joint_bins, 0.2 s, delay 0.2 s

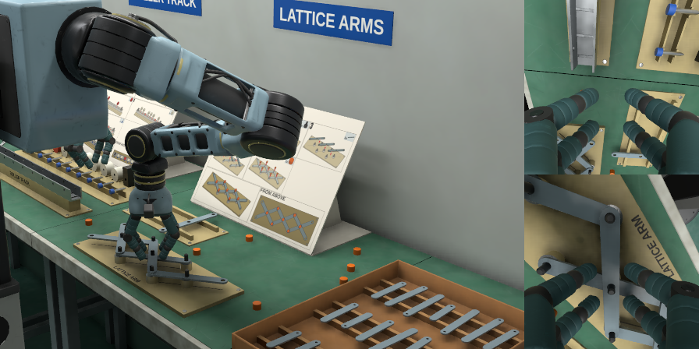R joints 63 22 -110 117 53 -77 -41, 253 -19 46, -1 1 -100, -81 58 1, 25, tips 18 -21 131, 19 20 131, -19 19 131, -19 -20 131. L joints 76 93 -103 127 -100 63 39, 328 335 131, 2 -14 -99, 100 9 0, 23, tips 19 20 131, 19 -20 131, -19 -20 132, -19 20 131. Torso joints 791. Base. Camera -491 -1167 662, 63 70 -32, 74 -67 1

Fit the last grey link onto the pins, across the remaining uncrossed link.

130 120 137 113 137 127 141 49 128 130 127 128 125 127 128 125 127 128 130 127 128 128 128 128 128 128 128 53 128 128 128 128 128 128 128 128 128 128 128 128 128 128 128 128
